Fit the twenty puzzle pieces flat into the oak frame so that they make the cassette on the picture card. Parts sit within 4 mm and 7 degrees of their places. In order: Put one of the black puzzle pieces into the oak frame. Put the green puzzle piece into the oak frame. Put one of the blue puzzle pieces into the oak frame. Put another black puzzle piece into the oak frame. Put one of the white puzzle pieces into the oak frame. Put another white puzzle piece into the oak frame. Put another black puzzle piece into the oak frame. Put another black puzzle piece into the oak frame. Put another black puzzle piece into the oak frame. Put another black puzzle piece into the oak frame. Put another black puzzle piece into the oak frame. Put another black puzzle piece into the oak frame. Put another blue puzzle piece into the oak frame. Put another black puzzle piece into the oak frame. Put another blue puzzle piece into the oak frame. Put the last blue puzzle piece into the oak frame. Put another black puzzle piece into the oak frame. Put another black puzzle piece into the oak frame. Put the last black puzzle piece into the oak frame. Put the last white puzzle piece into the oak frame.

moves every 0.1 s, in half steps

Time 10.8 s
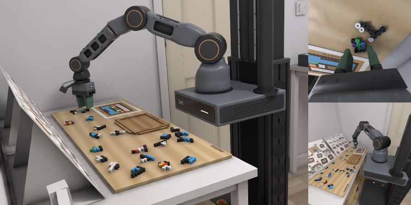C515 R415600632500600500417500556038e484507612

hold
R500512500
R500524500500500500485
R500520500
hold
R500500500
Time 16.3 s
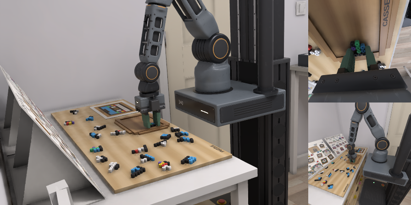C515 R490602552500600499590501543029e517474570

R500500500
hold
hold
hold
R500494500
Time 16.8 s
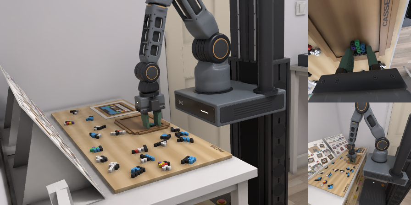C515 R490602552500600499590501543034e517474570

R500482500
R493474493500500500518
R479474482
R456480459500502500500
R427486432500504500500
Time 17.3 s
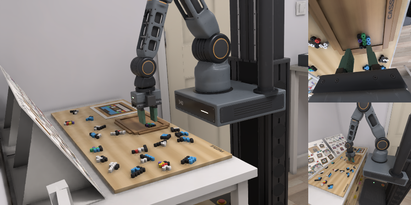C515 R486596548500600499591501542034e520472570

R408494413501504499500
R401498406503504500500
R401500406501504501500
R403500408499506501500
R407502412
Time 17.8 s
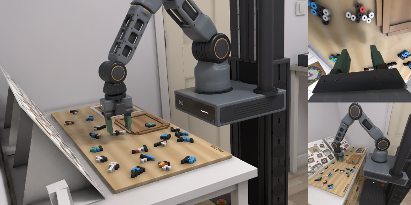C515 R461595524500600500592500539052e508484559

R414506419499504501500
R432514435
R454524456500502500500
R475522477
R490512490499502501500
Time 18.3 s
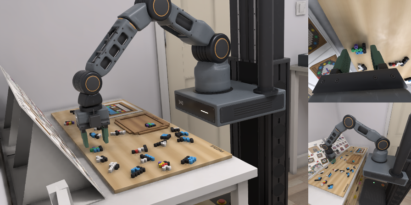C515 R446599510501600500593499537052e499499551

R497502497
hold
hold
hold
R501512501500502500500
R501524501500506500482
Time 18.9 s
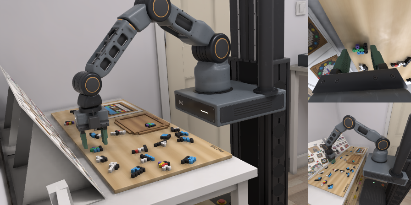C515 R446600509500600499593501536052e499499551

R501520501
hold
hold
R500500500
hold
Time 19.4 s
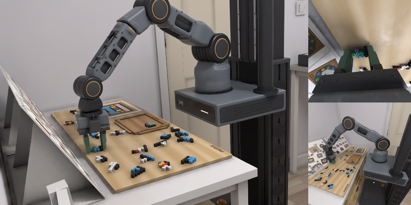C515 R446603510500600499594501534039e498500550

R500498500
R500486500
R500472503500498500494
R506466514500490500500
R514474534500480500500
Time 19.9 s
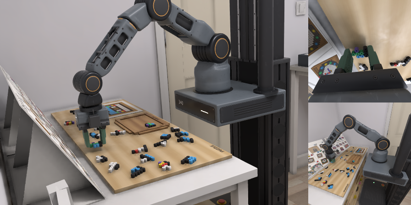C515 R446598511500600499593501536039e500497552

R525482568500458500500
R536488596501438499500
R543494612501428499500
R545498613501428499500
R543500612501428499500
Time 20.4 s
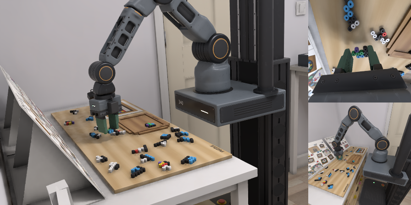C515 R455596534499600499563501578039e505484564

R543500612500428500500
R545500613500426500500
R545500613501426499500
R543500612501428499500
R542500611501428499500
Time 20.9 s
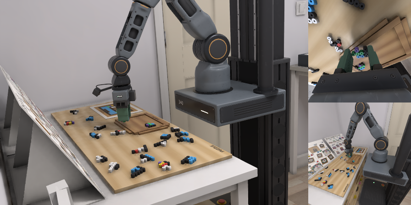C515 R466596564500600499502501600039e511475578

R541502603500432500500
R536506591501442501500
R525512565503458500500
R515516541501472499500
R506512520
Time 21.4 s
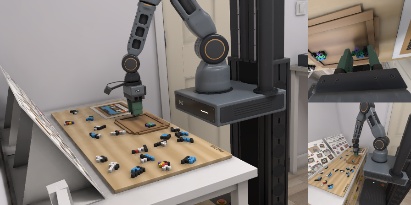C515 R474598584500600499458500591039e513473588

hold
hold
hold
hold
R500502500
R500504500
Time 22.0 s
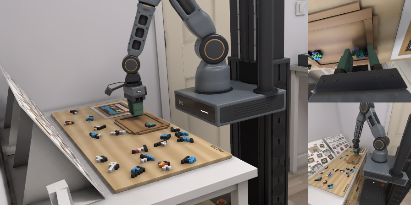C515 R474598585500600499457500590039e512473588

R499506501500498500500
R499508501
R500508500
R499510499
R500510500
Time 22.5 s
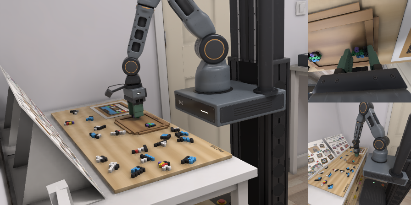C515 R474600585500600499456500590039e510474588

R500510500
hold
hold
R500500500500500500510
R500500500500500500505
hold
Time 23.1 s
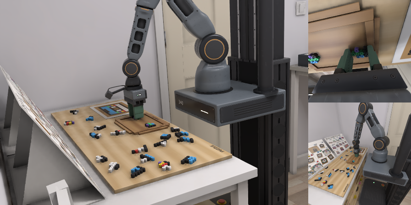C515 R474602585500600500456500590042e509475588

hold
hold
R500492500
R500482500500500500506
R504476487500492500500
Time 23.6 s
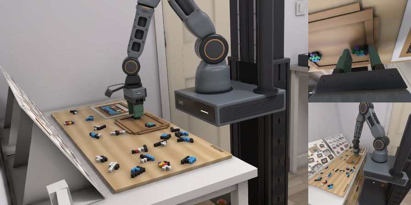C515 R474599585500600500456500590044e511474588

R511476469500480500500
R524482434500456500500
R539488400500432500500
R546494379500420500500
R547496374499416499500
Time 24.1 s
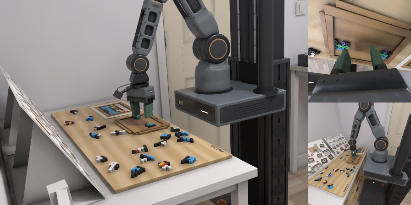C515 R482596565500600500422500562050e518471579

R547500377499416499500
R546502376499416499500
R547500374499416499500
R547500374499418499500
R547500374499418499500
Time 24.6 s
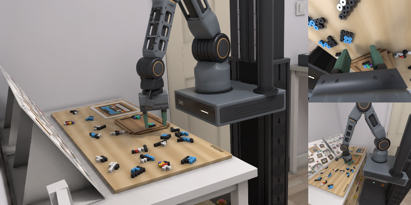C515 R495596530500600501401500485050e524473563

R547502374497416500500
R547500374497416500500
R547500374499416499500
R546500373499416499500
R544502374499418499500
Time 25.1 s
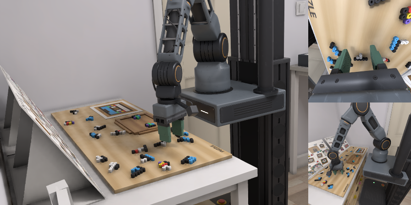C515 R508596498500600500438500421050e530479547

R543504384499422499500
R540506396499430499500
R530512420497448500500
R519516448497466500500
R509514475500482500500
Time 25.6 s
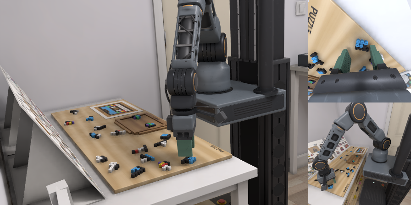C515 R516598477500600500482500402050e534488535

R501506490500494500500
hold
hold
hold
R501512499500498500500
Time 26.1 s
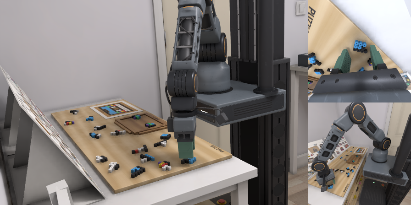C515 R516599476500600500483500402050e534490534

R501522499500496500500
R501524499
R500516500499498499482
hold
R500502500500500500500
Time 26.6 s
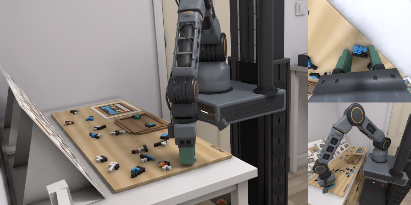C515 R516603476501600499485499401040e533492532

hold
hold
hold
R500498500500500500494
R500484500
R499470504500502500500
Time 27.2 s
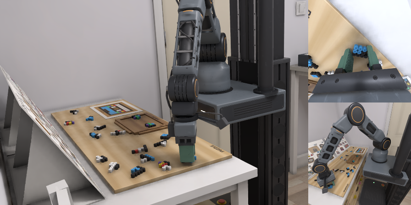C515 R516601476500600500485500401037e534491533

R496468518500512500500
R490474541500528500500
R480482579500552500500
R470488614500574500500
R465494633500588500500
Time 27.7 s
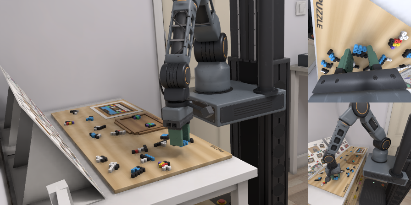C515 R511596495500600499445499417037e532482543

R467498634500590500500
R468500636503590500500
R467500634503590500500
R465500636503590500500
R465500636500590500500
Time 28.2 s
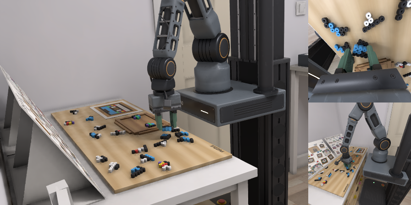C515 R502596530500600499401500483037e528472560

R467500634500590500500
R468502633503588500500
R470504623503582500500
R471506607503572500500
R478512578501552501500
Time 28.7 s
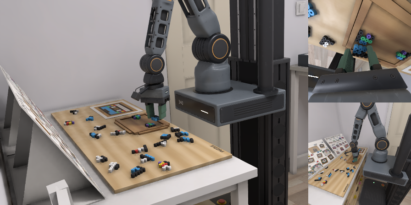C515 R494597561500600499415501552037e524469575

R487516549501532501500
R493512524501516501500
hold
hold
R500500500
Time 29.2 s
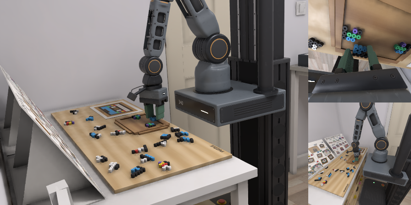C515 R493599565499600500421500561037e521470578

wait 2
R500502500
R500504500
R500506500500498497500
R500508500
R500510500500500500500
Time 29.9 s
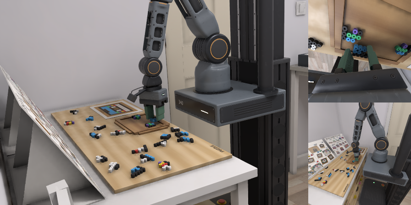C515 R493600565501600500420501560037e520470577

R500510500
R501510501
R500508500
hold
hold
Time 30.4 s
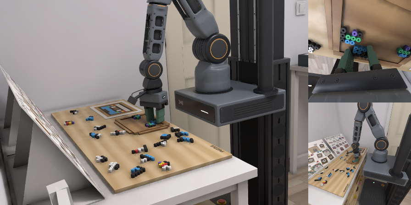C515 R493602565500600500420500560037e518472576

R500500500500500500510
R500500500500500500504
hold
hold
hold
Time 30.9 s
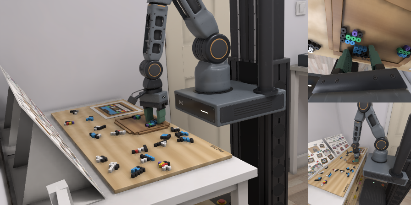C515 R493602565500600500420500561041e518472576

hold
hold
R500490500
R500480500
R503474489500490500500
R507476470500478500500
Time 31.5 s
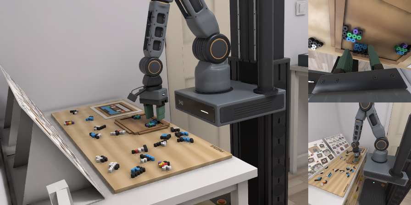C515 R493599565500600500420500560041e521470577

R526482441500454500500
R548488415500432500500
R563498410500424500500
R563506421500428500500
R551516447499444499500
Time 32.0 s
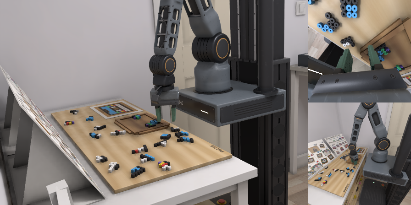C515 R505596546499600500400499508041e529469569

R537524469499464499500
R521520487499482499500
hold
hold
R500500500
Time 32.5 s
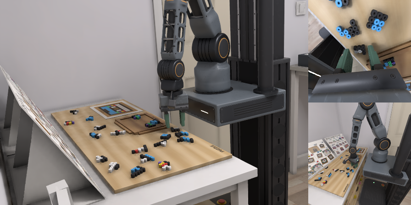C515 R511600542500600500400500490041e529470564

hold
hold
hold
R500514500
R500524500500500500483
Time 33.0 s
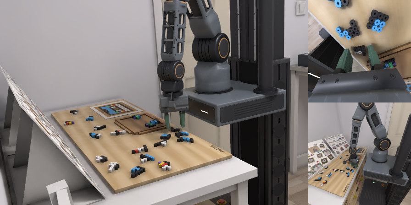C515 R511602542500600500400500491041e529471563

R500518500
R500506500
hold
hold
hold
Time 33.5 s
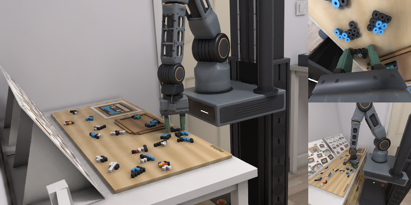C515 R511603542500600500400500491040e527473561

hold
hold
hold
hold
R500496500500500500494
R500484500
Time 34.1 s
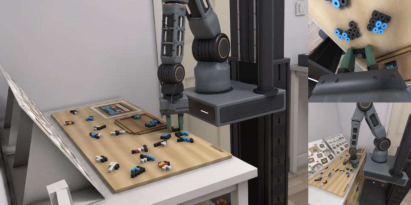C515 R511603541500600500400500491029e527472561

R497472500
R482468504500494500500
R460474508500488500500
R422482515500476500500
R392490522500466500500
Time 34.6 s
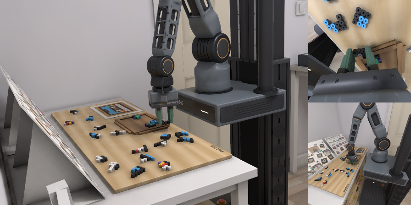C515 R499596544500600499402500478029e528470568

R384498525500462500500
R395506522501466501500
R425512515501474501500
R453516510501484501500
R479512504
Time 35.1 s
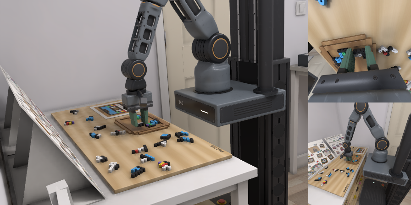C515 R479598548500600500410500457029e516475569

R493506501
hold
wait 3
R500502500
R500506500
R500508500
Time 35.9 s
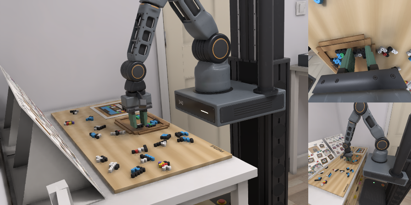C515 R479599548500600500410500456029e514475569

R500510500
R500510500
R500512500
hold
hold
